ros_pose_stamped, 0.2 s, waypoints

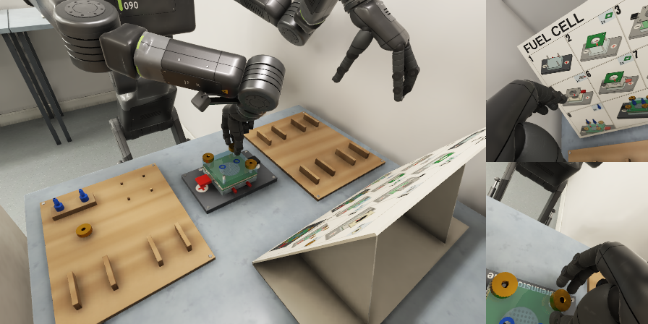R 448 37 62, 0 1 -100, -96 27 0, 28, tips 15 25 124, 24 68 125, 6 68 126, -10 40 66, -21 40 59. L 618 226 235, 0 -1 -100, -94 -33 0, 96, tips 15 12 123, 21 -106 124, 4 -106 125, -13 -107 122, -28 -105 102. Base. Camera 889 -249 446, -63 45 -64, 56 83 3
right_pose: {position: {x: 0.4483, y: 0.0368, z: 0.0618}, orientation: {x: -0.606, y: 0.795, z: 0.003, w: 0.002}}
right_gripper: {position: 0.0281}
right_thumb: {thumb_x: 0.0150, thumb_y: 0.0250, thumb_z: 0.1242}
right_index: {index_x: 0.0243, index_y: 0.0678, index_z: 0.1253}
right_middle: {middle_x: 0.0059, middle_y: 0.0684, middle_z: 0.1258}
right_ring: {ring_x: -0.0102, ring_y: 0.0400, ring_z: 0.0658}
right_little: {little_x: -0.0214, little_y: 0.0396, little_z: 0.0590}
left_pose: {position: {x: 0.6184, y: 0.2255, z: 0.2345}, orientation: {x: 0.817, y: -0.577, z: 0.001, w: 0.003}}
left_gripper: {position: 0.0960}
left_thumb: {thumb_x: 0.0151, thumb_y: 0.0120, thumb_z: 0.1231}
left_index: {index_x: 0.0214, index_y: -0.1060, index_z: 0.1241}
left_middle: {middle_x: 0.0039, middle_y: -0.1061, middle_z: 0.1249}
left_ring: {ring_x: -0.0131, ring_y: -0.1071, ring_z: 0.1216}
left_little: {little_x: -0.0280, little_y: -0.1045, little_z: 0.1021}
base: {forward: 0.0000, left: 0.0000, turn_left: 0.000}

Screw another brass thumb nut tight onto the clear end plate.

right_pose: {position: {x: 0.4486, y: 0.0369, z: 0.0616}, orientation: {x: -0.601, y: 0.799, z: 0.003, w: 0.002}}
right_gripper: {position: 0.0198}
right_thumb: {thumb_x: 0.0150, thumb_y: 0.0295, thumb_z: 0.1242}
right_index: {index_x: 0.0233, index_y: 0.0633, index_z: 0.1253}
right_middle: {middle_x: 0.0059, middle_y: 0.0629, middle_z: 0.1248}
right_ring: {ring_x: -0.0103, ring_y: 0.0404, ring_z: 0.0655}
right_little: {little_x: -0.0211, little_y: 0.0396, little_z: 0.0591}
left_thumb: {thumb_x: 0.0152, thumb_y: 0.0117, thumb_z: 0.1232}
left_index: {index_x: 0.0213, index_y: -0.1060, index_z: 0.1243}
left_ring: {ring_x: -0.0130, ring_y: -0.1062, ring_z: 0.1215}
left_little: {little_x: -0.0282, little_y: -0.1049, little_z: 0.1021}
